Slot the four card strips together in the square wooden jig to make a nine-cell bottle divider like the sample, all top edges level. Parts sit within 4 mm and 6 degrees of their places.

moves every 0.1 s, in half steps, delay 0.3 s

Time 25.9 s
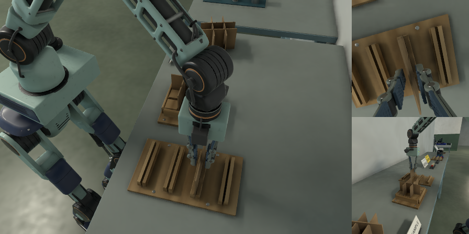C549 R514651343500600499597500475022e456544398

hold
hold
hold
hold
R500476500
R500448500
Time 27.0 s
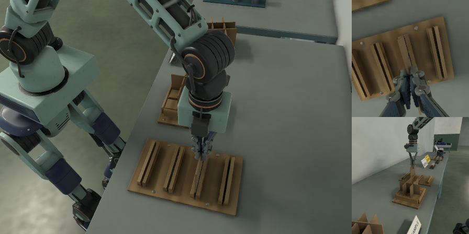C549 R514642343500600499597500475002e453541399

R493470572501442502500
R492476573500436500500
R492480573500434500500
R492484573501436502500
R493486575501436502500
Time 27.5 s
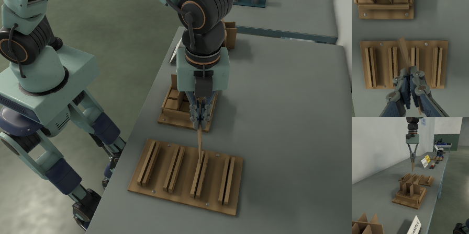C549 R513627356500600500600500507002e443534405

R493490575501434502500
R491492576501434502500
R491494576501436502500
R491496576500438500500
R491500579502442499500
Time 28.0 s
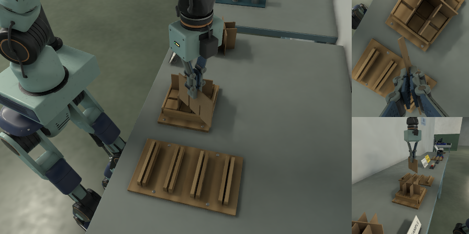C549 R511623377500600499576500565002e433528410

R491506579503452500500
R494512561501470502500
R497518542501486502500
R497514521
hold
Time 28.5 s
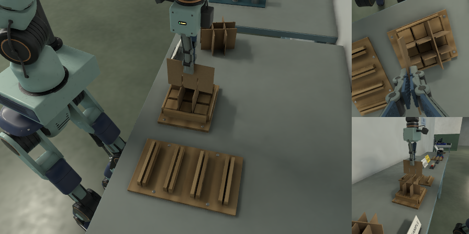C549 R508622398500600500531500595002e426525414

hold
hold
R502508499499500498500
R502520499
R500532500
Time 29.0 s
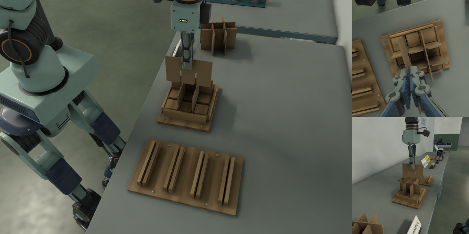C549 R508625404500600500524500597002e426525415

R500538500
R500546500
R500550500
R500554500
R500554500
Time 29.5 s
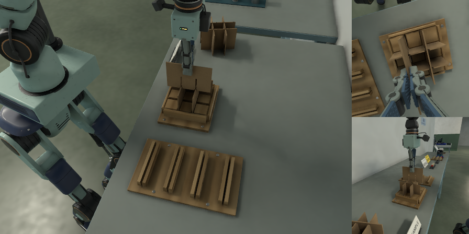C549 R508631403500600500524500597002e428526415

R500550500
R500548500
R501538502
R500530500
R500516500
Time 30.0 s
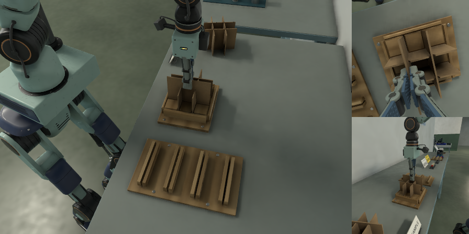C549 R508645403500600500524500597002e434528414

hold
hold
R502506499499502498516
hold
hold
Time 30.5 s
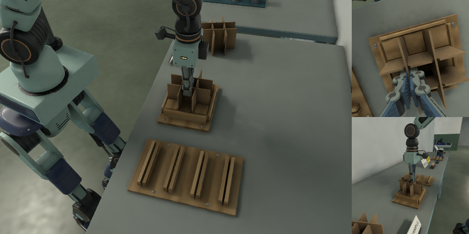C549 R508651403500600500524500597002e437530414

R500498500
hold
hold
R500488500
R500468500
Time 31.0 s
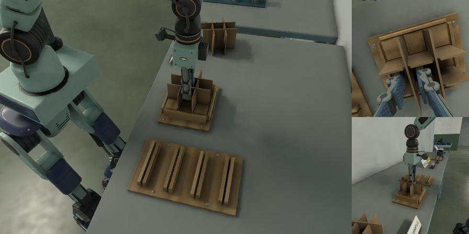C549 R508651403501600499525501597022e437530414

R500440500
R500414500
R500400500501500502526
R500402500
R500420500
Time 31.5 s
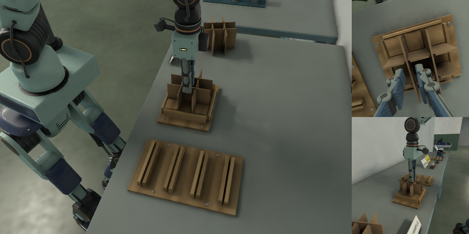C549 R508642403501600499525501597022e433528414

R500444500
R500470500
R500488500500500500500
hold
hold
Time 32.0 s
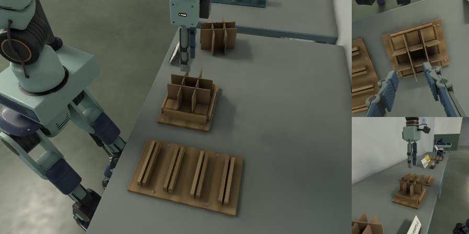C549 R508620403501600500525500597048e425525414

hold
hold
hold
hold
hold
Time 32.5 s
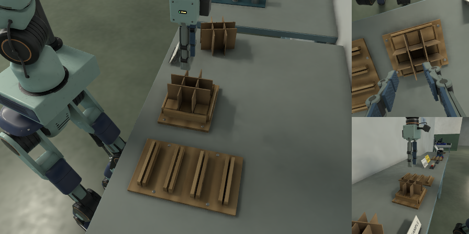C549 R508620403501600500525500597048e424525414

hold
hold
hold
hold
hold
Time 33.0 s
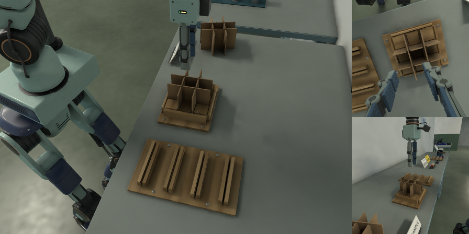C549 R508620403501600500525500597048e424525414

done
